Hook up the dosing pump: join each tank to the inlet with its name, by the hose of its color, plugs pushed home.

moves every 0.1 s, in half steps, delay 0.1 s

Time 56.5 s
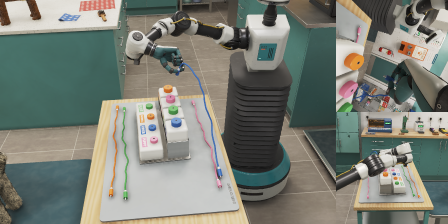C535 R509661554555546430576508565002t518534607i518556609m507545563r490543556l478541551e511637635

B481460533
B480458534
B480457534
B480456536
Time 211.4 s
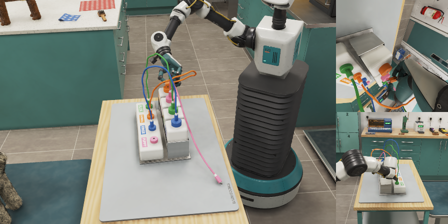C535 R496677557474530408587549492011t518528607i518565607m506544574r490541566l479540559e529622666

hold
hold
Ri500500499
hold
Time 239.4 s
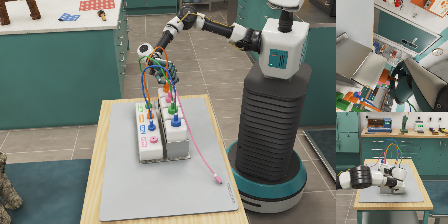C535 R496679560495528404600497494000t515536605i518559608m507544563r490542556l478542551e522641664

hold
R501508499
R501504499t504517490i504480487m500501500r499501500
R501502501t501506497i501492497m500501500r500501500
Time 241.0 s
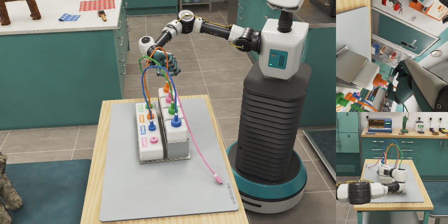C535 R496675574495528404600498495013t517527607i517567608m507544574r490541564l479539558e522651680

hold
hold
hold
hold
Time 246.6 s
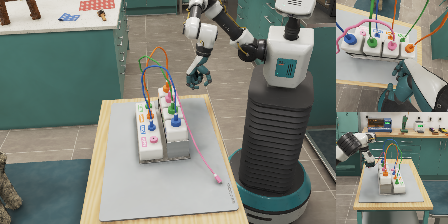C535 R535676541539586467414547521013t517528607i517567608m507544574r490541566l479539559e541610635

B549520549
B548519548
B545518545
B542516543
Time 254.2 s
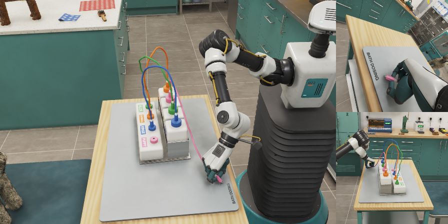C535 R539720460497600502426499432001t518535606i519558608m507545563r490542556l478541551e544626539

R501454501
R496428504503502500500
R487416509508506503500
R470414514517512509500
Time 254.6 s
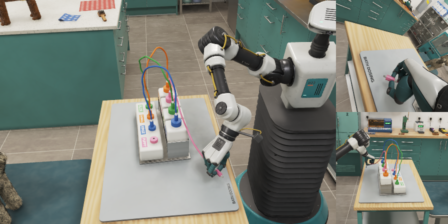C535 R538710460497600503426500433001t518535606i519558608m507545563r490542556l478541551e543624543

R457422521525516513500
R448438523529518514500
R444452524530518516500
R444466524532518514500
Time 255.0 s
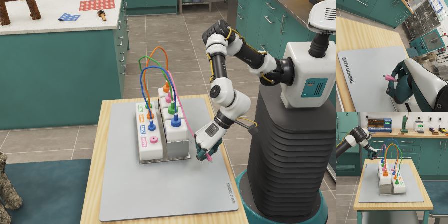C535 R528696464490597521418504442001t518535606i519558608m507545563r490542556l478541551e547618544

R444472524532518514500
R445476523530518516500
R444478524532518517500
R445482523530516516500
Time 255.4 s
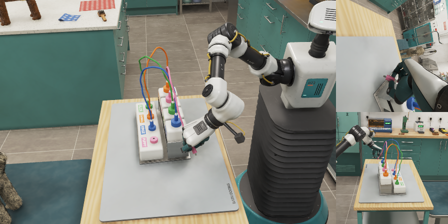C535 R516691470484588544411507455001t518535606i519558608m507545563r490542556l478541551e551618536

R445484523532516514500
R448486523533516516500
R448488523532514517500
R449488522530512516500
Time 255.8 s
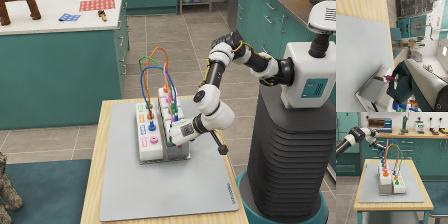C535 R504688475482574565406506467001t518535606i519558608m507545563r490542556l478541551e554622527

R451490520529512514500
R462492518525510513500
R474492513517508509500
R488492508510504505500
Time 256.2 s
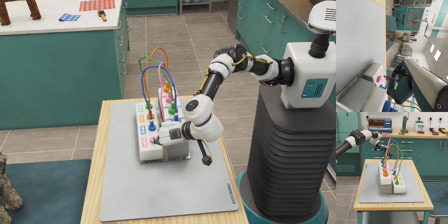C535 R494686479482558579403503476001t518535606i519558608m507545563r490542556l478541551e555629518

hold
hold
hold
hold
B501501499
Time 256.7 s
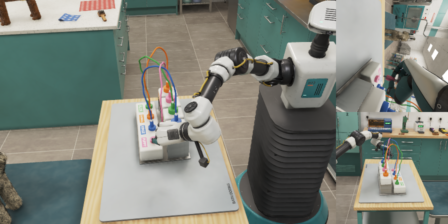C535 R493686479482556581403502477001t518535606i519558608m507545563r490542556l478541551e556631516

B506502496
B512504491
B519506486
B525508481
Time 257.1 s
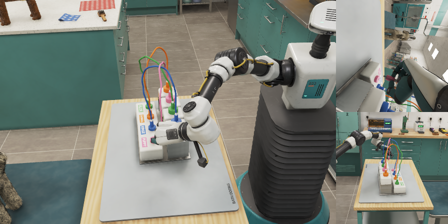C535 R492686479483556581402502479001t518535606i519558608m507545563r490542556l478541551e556631514

B531510477
B536512473
B540513470
B543513468
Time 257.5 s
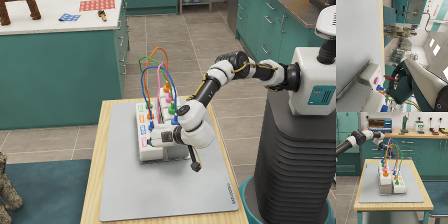C535 R489686477489556582401502486001t518535606i519558608m507545563r490542556l478541551e555632508

B545514466
B548515465
B548515464
B548515464
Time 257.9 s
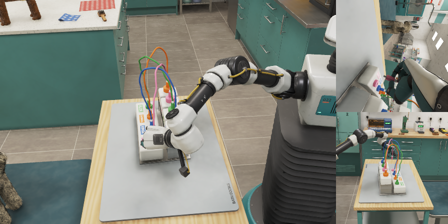C535 R485686474498556583400502496001t518535606i519558608m507545563r490542556l478541551e554632499

B547515465
B545514467
B542513469
B538512471
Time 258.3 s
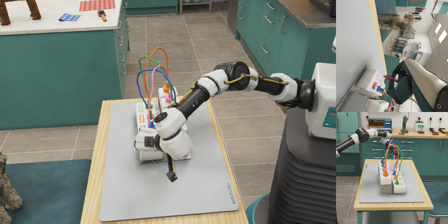C535 R480686472506556583400502506001t518535606i519558608m507545563r490542556l478541551e551631490

B534511474
B529509478
B523507483
B517506487
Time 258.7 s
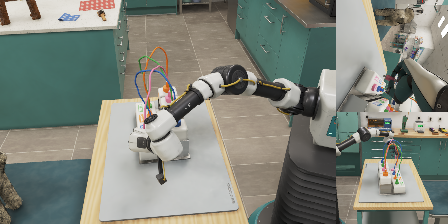C535 R477686471513556582401502514001t518535606i519558608m507545563r490542556l478541551e548631483

B511504492
hold
hold
hold
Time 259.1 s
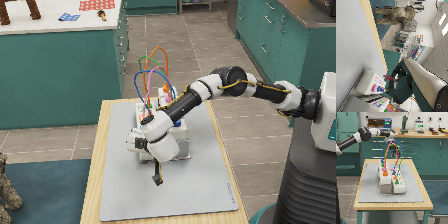C535 R476686470514556582401502516001t518535606i519558608m507545563r490542556l478541551e547631481

hold
hold
R506494519506506500500
R511490542510512499500
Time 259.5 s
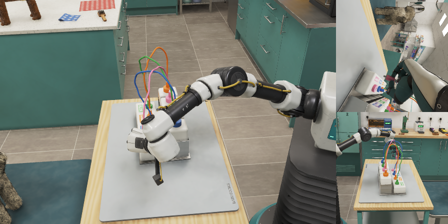C535 R476686471514556582401502516001t518535606i519558608m507545563r490542556l478541551e547631481

R514488566516518496500
R515490579519520497500
R519498586521522497500
R523508587523522495500
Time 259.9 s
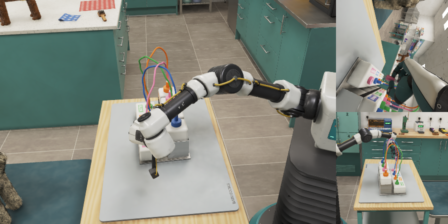C535 R478684484526546585404501528001t518535606i519558608m507545563r490542556l478541551e545632486

R523524579517516495500
R521536565510510496500
R519536545
R516530529
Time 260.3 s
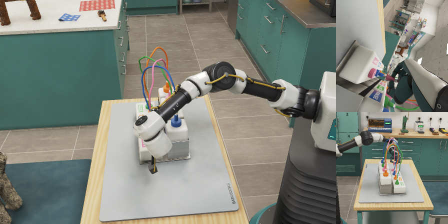C535 R482690500536536586408500538001t518535606i519558608m507545563r490542556l478541551e541635495

R509516513
hold
hold
hold
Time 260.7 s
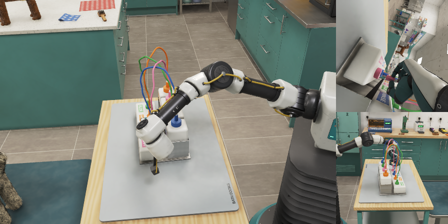C535 R483693502536536586408500538001t518535606i519558608m507545563r490542556l478541551e540637499

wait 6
R504500502500500503500
R504504502
R504508502500500503500
R503508500
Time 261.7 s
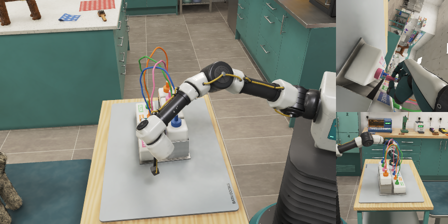C535 R483694502535536586408499538001t518535606i519558608m507545563r490542556l478541551e540637499

R503508500
R501506501
R503506503499500501500
R503506503
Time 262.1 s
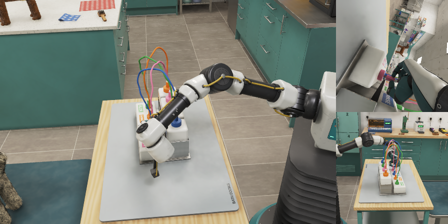C535 R483696502535536586408499538001t517535606i519558607m507545563r490542556l478541551e540638498

hold
hold
hold
R506502503
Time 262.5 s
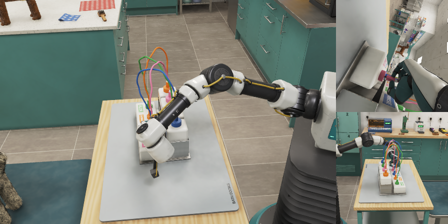C535 R483697502535537586408498538001t516536605i519558607m507545563r490542556l478541551e540638498

hold
hold
hold
R504504502
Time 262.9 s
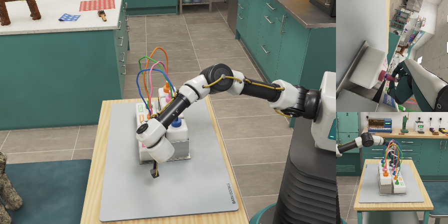C535 R483697502535537586408498538001t516536605i519558607m507545563r490542556l478541551e540638498

R504508502
R507510502
R507512502
R507514502
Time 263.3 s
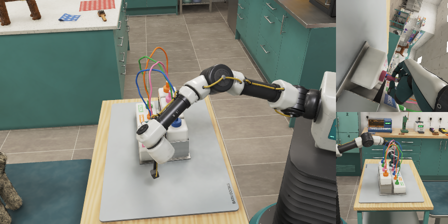C535 R483698501535537586408498538001t516536605i518558608m507545563r490542556l478541551e540638497

R507514502
R507516502
R506518503
hold
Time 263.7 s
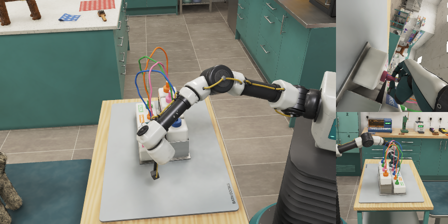C535 R483699501535538586408498538001t516536605i518558608m507545563r490542556l478541551e539639497

hold
R506510503
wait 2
R506506503
R506502503t504518490i504481488m500500499r500501500l500501500
R506500503t501506497i501492497m500500499l500501500
R506498503t500499500i500501500m500500501r500499500l500499500
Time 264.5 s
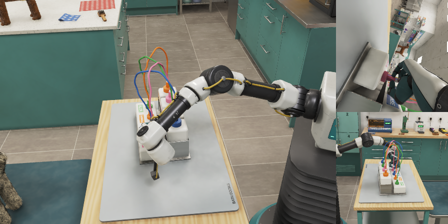C535 R483699501535538586408498538001t516536605i518558608m507545563r490542556l478541551e539639497

Rt500497501i500503500m500500501r500499500l500499500
R506496503t500495501i500504500
Rt500493500i499505499m500499505r500500503l501499504
R503492497t501495500i499505500m500500506r500499504l501499503
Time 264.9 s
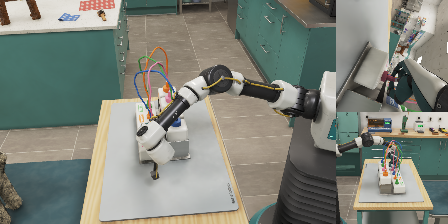C535 R483699501535537586408499538006t516532606i518562608m507545564r490542556l478541551e539639497

R498488483t501498500i499502500m500500506r500499507l501499506
R490482468m499499505
R484472455m499499504r500500504l500500504
R481466447t500494500i499506500r500500502
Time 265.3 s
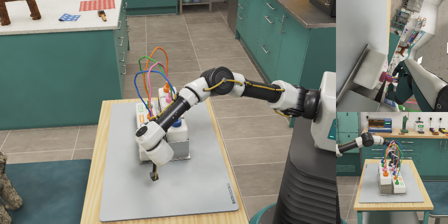C535 R482697498535537586408499538012t517528606i517566608m507544571r490540563l479539557e540639493

R480460442t500491502i499509500m500500502r500500502
R479458444500500500500t499493501
R481460450t500497500
R484462455t500499499
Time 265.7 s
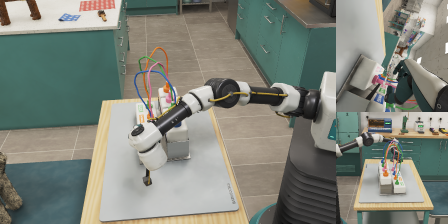C535 R477690486536537586408499539024t517520608i516574608m506543574r490540566l478540559e543642479

R487466465
R493472474
R499484487
hold
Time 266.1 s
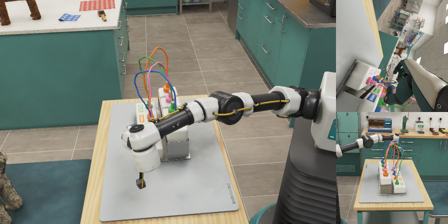C535 R474684478535537586408499539025t517519607i516575608m506543574r490540566l478540559e545650470

hold
Rl501499501
hold
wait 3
R507496505
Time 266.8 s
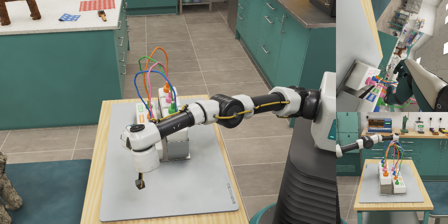C535 R474684477535537586408499538025t517519607i516575608m506543574r490540566l479539560e545651469

hold
hold
hold
hold
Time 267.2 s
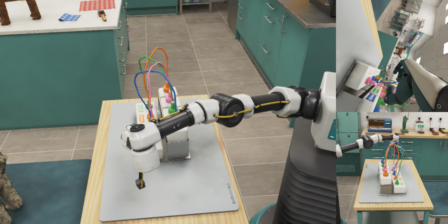C535 R474684477535537586408499538025t517519607i516575608m506543574r490540566l479539560e545651470

hold
hold
hold
hold
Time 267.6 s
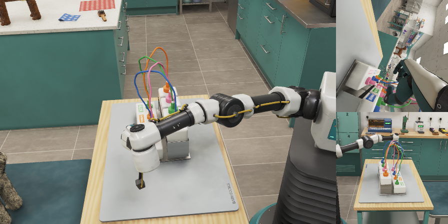C535 R474684477535537586408499539025t517519607i516575608m506543574r490540566l479539560e545651470

hold
hold
hold
hold
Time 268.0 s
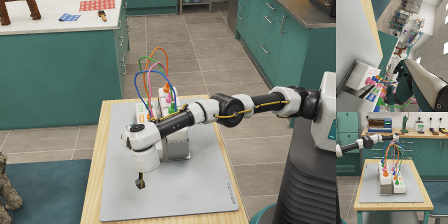C535 R474684477535537586408499539025t517519607i516575608m506543574r490540566l479539560e545651470

done
